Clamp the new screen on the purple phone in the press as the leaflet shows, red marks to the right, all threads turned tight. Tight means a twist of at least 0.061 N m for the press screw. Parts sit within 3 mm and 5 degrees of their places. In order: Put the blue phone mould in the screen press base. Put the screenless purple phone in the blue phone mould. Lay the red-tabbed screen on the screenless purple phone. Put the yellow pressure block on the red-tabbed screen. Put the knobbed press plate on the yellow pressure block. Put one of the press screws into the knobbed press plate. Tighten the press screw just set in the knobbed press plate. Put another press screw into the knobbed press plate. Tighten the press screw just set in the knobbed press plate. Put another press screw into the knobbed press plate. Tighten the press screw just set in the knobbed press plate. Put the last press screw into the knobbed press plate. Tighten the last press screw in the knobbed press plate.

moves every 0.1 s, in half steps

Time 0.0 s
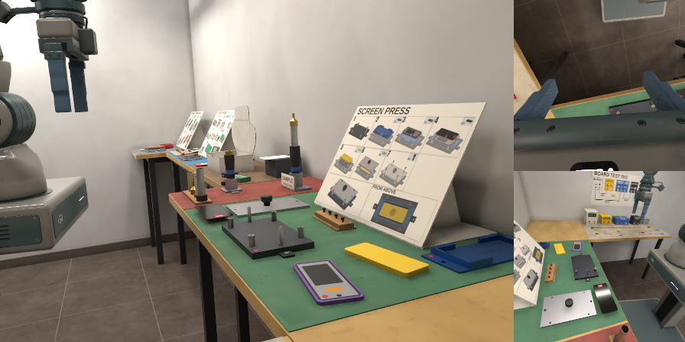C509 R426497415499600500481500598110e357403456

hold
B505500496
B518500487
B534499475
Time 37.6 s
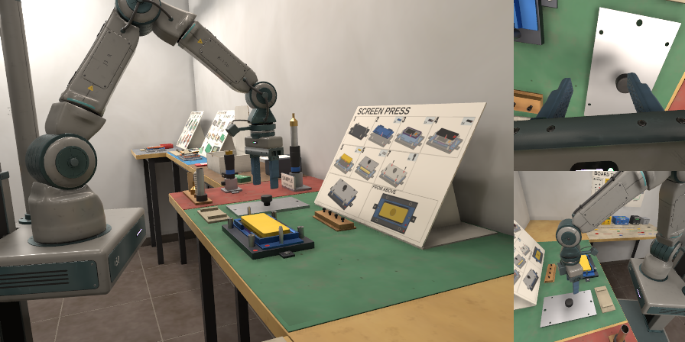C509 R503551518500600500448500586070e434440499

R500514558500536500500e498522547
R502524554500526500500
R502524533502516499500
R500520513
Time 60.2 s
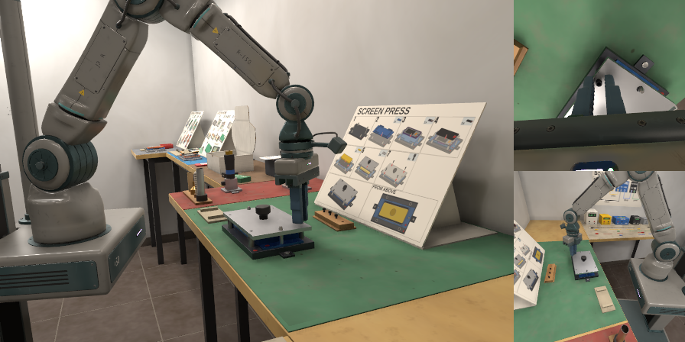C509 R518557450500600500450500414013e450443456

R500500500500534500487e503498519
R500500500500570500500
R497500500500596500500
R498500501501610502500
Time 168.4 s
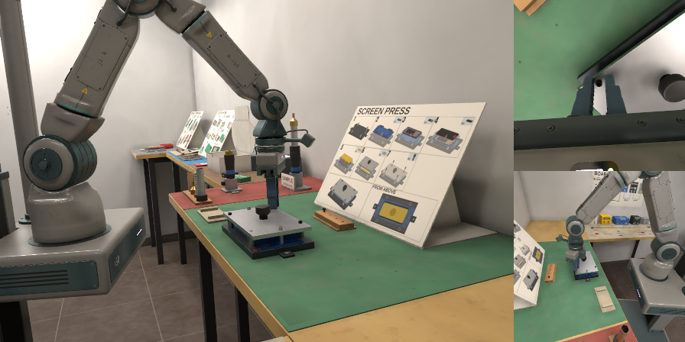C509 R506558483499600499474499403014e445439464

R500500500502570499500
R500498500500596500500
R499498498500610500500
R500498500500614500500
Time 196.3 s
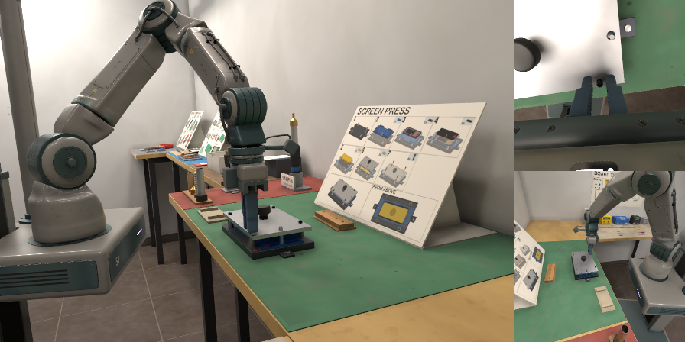C509 R493557441500600500526500404017e449450500

R497504500500404500500
R500500500500390500500
R500500500502386499500
R500500500502384499500
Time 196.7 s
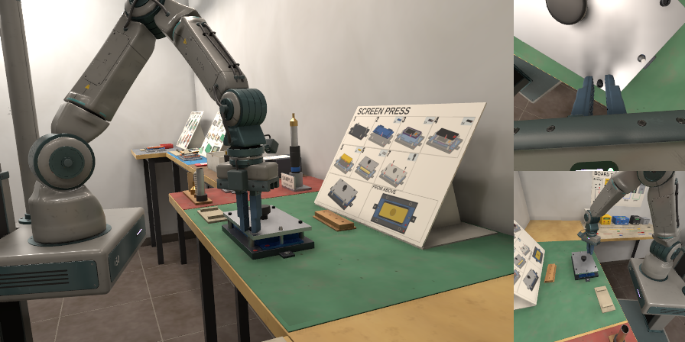C509 R493558441500600500592500460014e445443489

R500498500500384500500
R501500502500384500500e489484462
R500500500500384500500
R500500500500384500500
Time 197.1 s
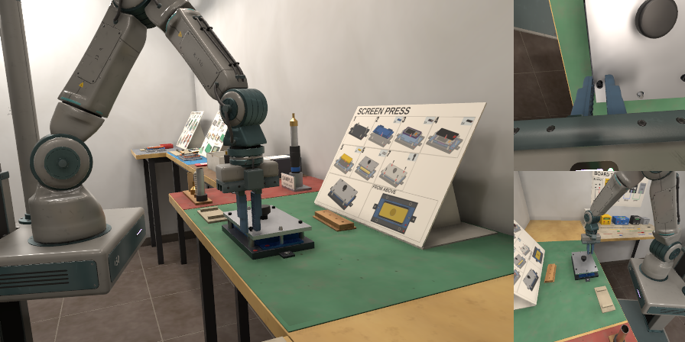C509 R493558441499600500589501546014e442439480

R500498500502384499500
R500498500500384500500
R500498500500386500500
R500500500500386500500
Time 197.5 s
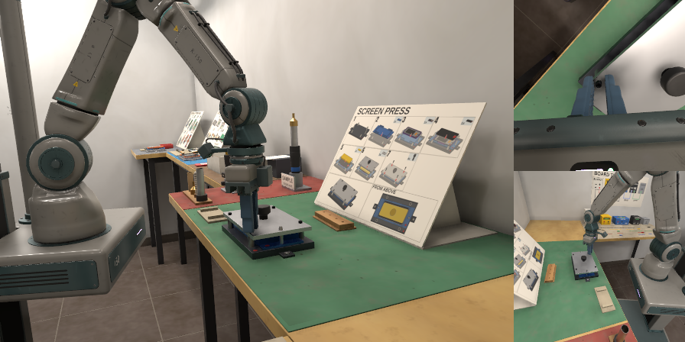C509 R493558442499600500522500597014e439436472

R500500500500384500500
R500500500500384500500e493496477
R502498499502384499500
R500500500502384499500
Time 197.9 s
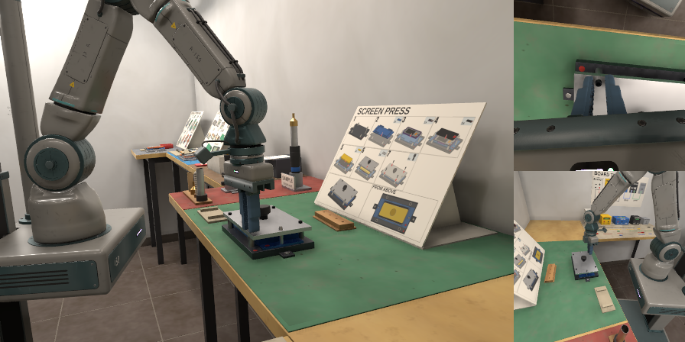C509 R493557441499600500439499579014e437435466

R499500498500384500500
R500500500500384500500
R500498500500384500500
R500498500500384497500
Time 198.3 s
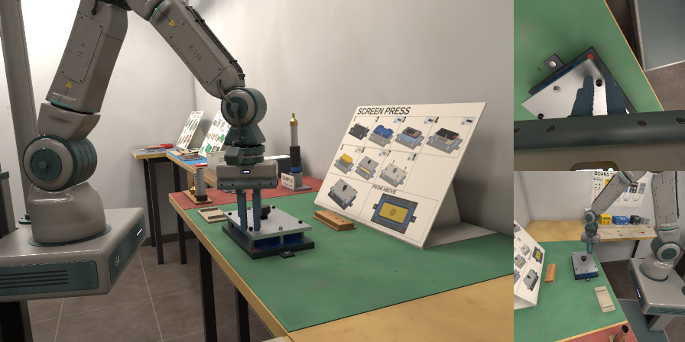C509 R493557441499600500400499504014e436434460

R500500500500384497500
R500500500500388500500e497500484
R500500500500400500500
R500500500500418500500
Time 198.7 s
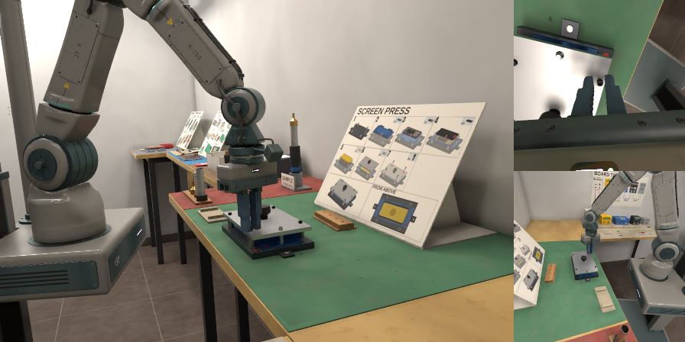C509 R493557441499600500427500431014e435434456

R499500498500452500500
R500500500500484500500
R500500500500498500500
hold
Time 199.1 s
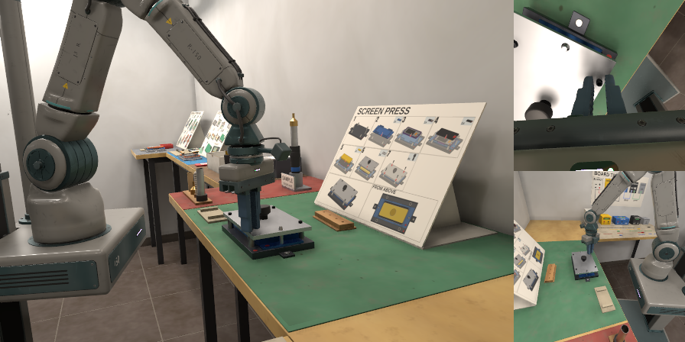C509 R493557441499600500438500422014e434434455

R500500500500506500486
R500500500500534500500
R500500500500568500500
R500500500500594500500
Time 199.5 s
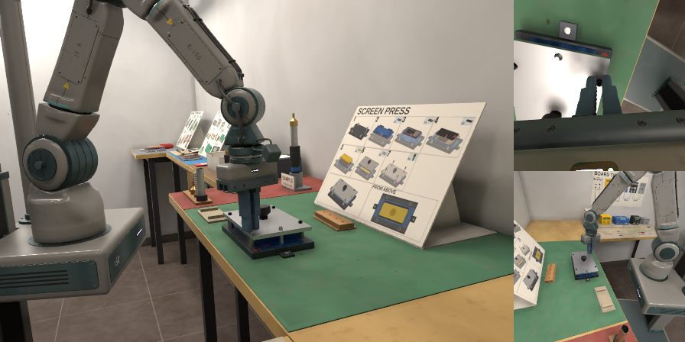C509 R493557441499600500415500448007e435434456

R500500500500608500500
R500500500500614500500
R500500500500616500500e508502528
R500500500501616502500
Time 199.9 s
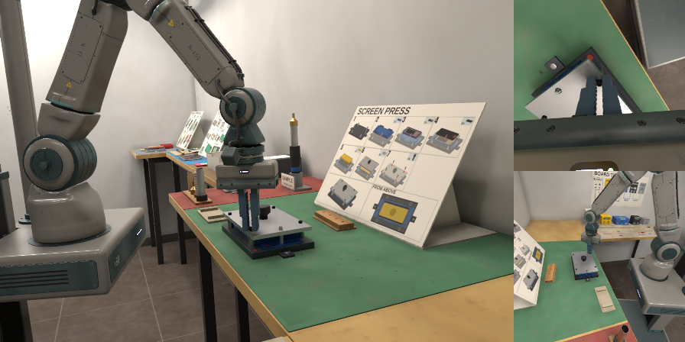C509 R493557441500600500405500531007e436434461

R500500500501616502500
R498500501500616500500
R498500501498616501500
R498500501500616503500
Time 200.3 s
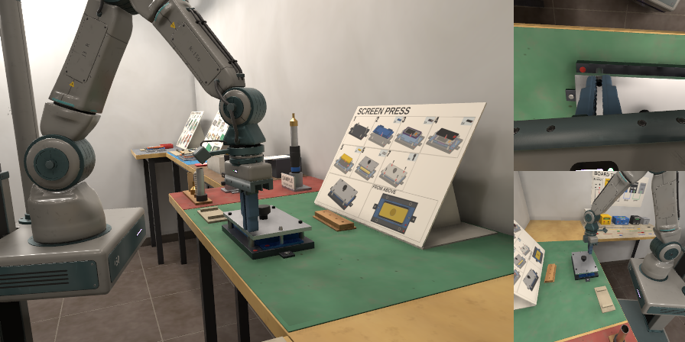C509 R493557441500600500463500593007e437435466

R498500501501616502500e512506532
R498502501501616502500
R498502501501616502500
R498502501500616500500
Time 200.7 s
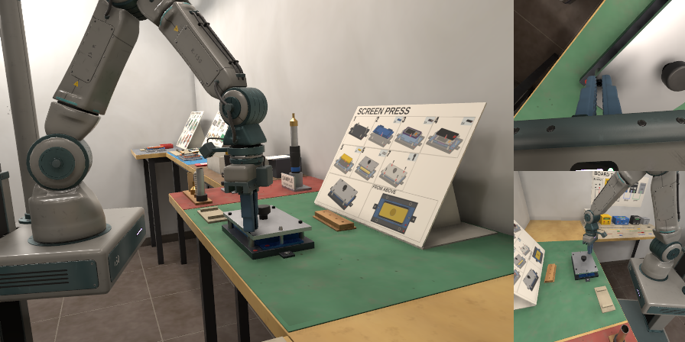C509 R493557441500600500548500588007e439436473

R498502501500616500500
R498502501501616502500
R498502501501616502500e515516542
R498502501501616502500
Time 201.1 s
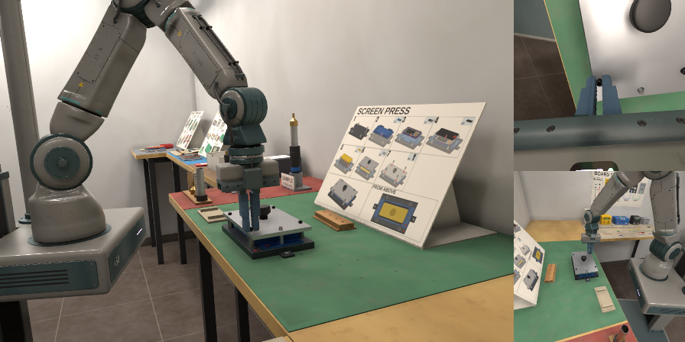C509 R493557441500600500598500519007e442439480

R498502501501614502500
R498502501501614502500
R498502501498616501500e519528552
R498502501498616501500
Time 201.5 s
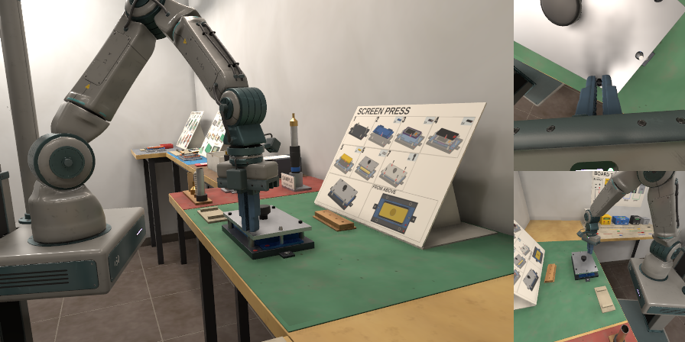C509 R493557441500600500584500446007e445443490

R498502501500614503500
R498502501501602502500
R500502500500582500500
R500502500500548500500e511522525
